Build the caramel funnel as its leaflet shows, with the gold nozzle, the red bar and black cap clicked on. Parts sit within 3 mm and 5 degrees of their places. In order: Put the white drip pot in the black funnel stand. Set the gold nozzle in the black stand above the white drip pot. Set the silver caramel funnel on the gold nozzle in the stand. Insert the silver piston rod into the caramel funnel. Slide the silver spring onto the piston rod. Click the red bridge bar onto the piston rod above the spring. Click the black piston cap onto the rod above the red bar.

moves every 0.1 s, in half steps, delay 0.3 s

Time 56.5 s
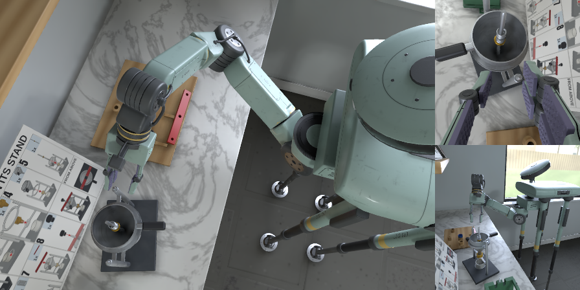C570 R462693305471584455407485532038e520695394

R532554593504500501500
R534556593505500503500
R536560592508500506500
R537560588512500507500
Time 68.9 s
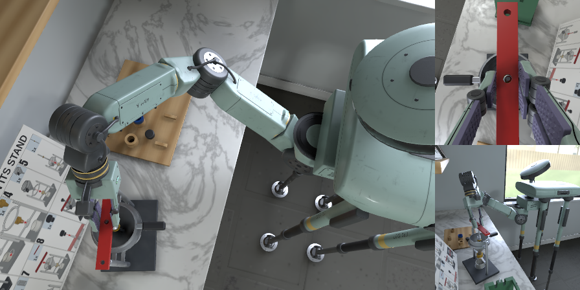C570 R455689279500589453400500499025e505683365

R500528500
R502524500
R500518500
R500514502
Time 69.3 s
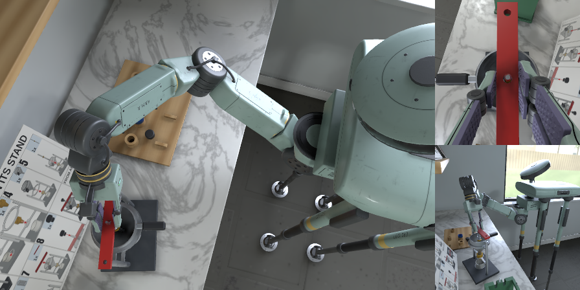C570 R455696279500589454400500499025e505687368

R500512502
R500514502
R500516500
R500522500
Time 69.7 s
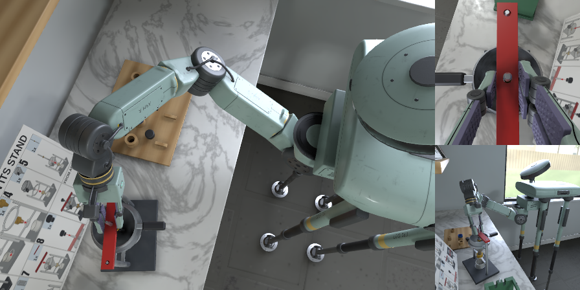C570 R455699279500588453400499499025e505688370

R500526500
R500530500
hold
hold
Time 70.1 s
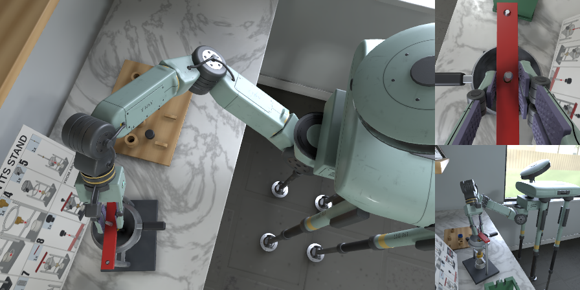C570 R455699279499588452400498499025e505689371

hold
R500518502
R500508502
R500502502
R500498502
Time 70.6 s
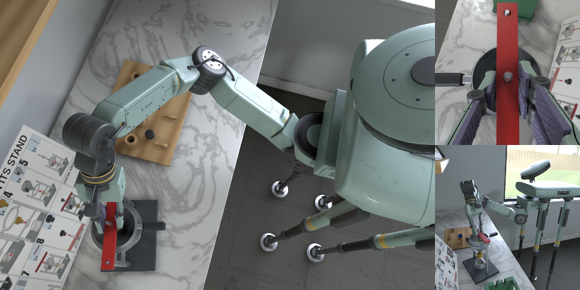C570 R455700279499588452400499499025e505689371

R500496502
hold
hold
hold
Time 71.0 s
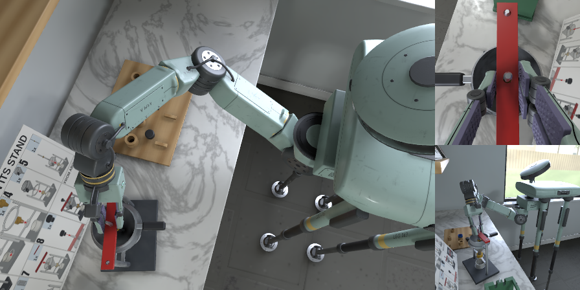C570 R455700279500588453400499499025e505689370

hold
R500498502
R500500502501500498511
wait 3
R500498502
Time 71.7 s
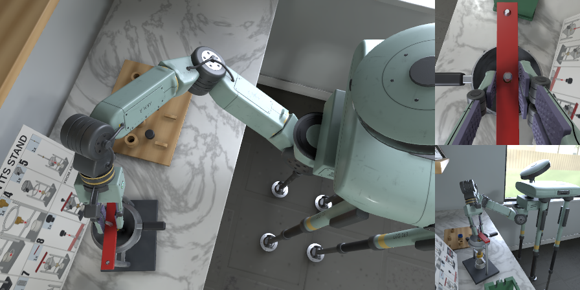C570 R455700279500588453400500499029e504689370

R501486514
R499476531
R499476556500498500500
R499482574500494500508
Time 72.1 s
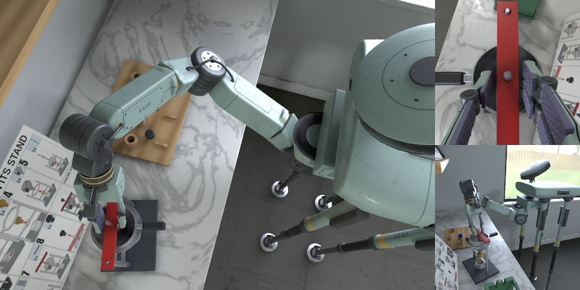C570 R455699280501589453400500499036e505688370

R495480583500484500500
R493474582498474500500
R496484579498472499500
R503500583500476498500
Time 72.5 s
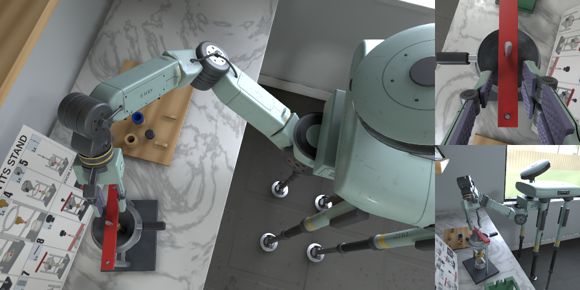C570 R454694295503588453400500494040e508688376

R512528586502484500500
R518550586500492500500
R522562585500496500500e548528575
R522564585e558520573
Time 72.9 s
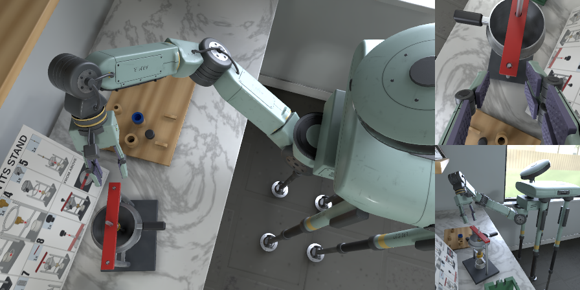C570 R454692310511588453402500478044e510692381

R524564583e565510567
R524566583e557524560
R521568579500496500500e557518552
R517574580500492498500e554520545
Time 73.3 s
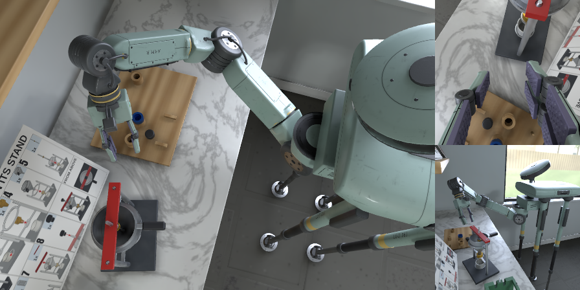C570 R459707330512588453403500476044e521697397

R511578573500490498500e539526534
R507584566500488498500e535526529
R501582555498484500500e519526518
R496576546498482500500e502532510
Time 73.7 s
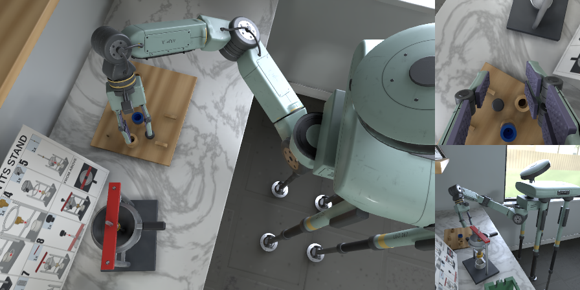C570 R463720344514587453404500472044e532703406

R493562532500484500500
R494544520500490500500
R498522511500494500500
R499508504
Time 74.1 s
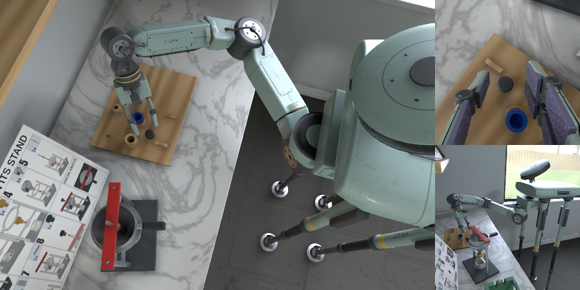C570 R463738356520586454408500461044e534709409

hold
hold
R501514496
R504528493
